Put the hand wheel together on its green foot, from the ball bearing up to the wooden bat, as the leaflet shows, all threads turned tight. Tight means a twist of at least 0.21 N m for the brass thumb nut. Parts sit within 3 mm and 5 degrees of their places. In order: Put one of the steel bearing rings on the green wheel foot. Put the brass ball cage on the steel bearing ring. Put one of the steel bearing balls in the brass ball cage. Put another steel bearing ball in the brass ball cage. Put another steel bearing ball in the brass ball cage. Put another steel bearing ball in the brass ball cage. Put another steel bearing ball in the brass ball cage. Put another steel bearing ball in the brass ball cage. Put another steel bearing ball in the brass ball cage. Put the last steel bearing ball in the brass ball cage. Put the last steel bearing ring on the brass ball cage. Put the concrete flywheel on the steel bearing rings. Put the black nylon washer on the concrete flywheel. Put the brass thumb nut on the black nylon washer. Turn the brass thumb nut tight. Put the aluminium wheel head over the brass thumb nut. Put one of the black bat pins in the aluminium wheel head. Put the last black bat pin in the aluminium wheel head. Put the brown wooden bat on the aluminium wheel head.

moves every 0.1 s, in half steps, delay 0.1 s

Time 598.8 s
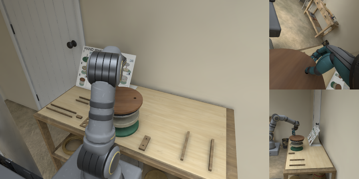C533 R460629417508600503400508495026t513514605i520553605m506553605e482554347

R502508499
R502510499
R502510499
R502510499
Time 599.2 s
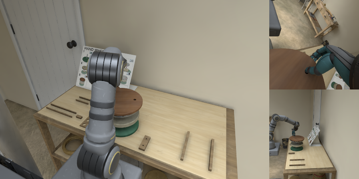C533 R460631417507600504400507495026t513514605i520553605m506553605e483554347

hold
hold
Ri498485494m499486494
R500500500
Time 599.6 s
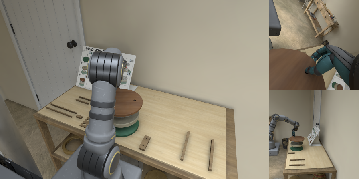C533 R460632417507600504400507495026t513514605i520553605m506553605e483554348

hold
hold
hold
R502500499
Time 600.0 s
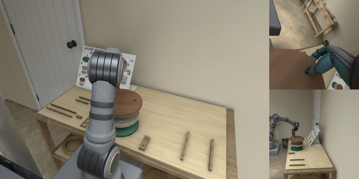C533 R460632417507600504400508495026t513514605i521553605m506553605e483554348

R502502499500500500500t501520495i499492497m499492497
Rt500502500i500499500m500499500
Rt500499500i500501500m500501500
Rt500499500i500502500m500502500
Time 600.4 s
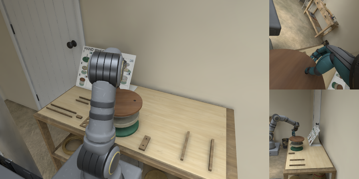C533 R460632417507600504400507495029t513512605i521554605m506554605e483554348

Rt500499500i500502500m500502500
Rt500498500i500503500m500503500
Rt500495499i500508500m500509500
Rt500498499i499508500
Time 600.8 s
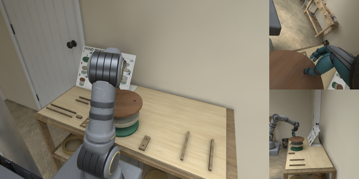C533 R460632417508600504400508495033t513511605i521557605m506557605e483554348

Rt499500500
Rt499503500m499502500
Rt499504500
Rt500504500
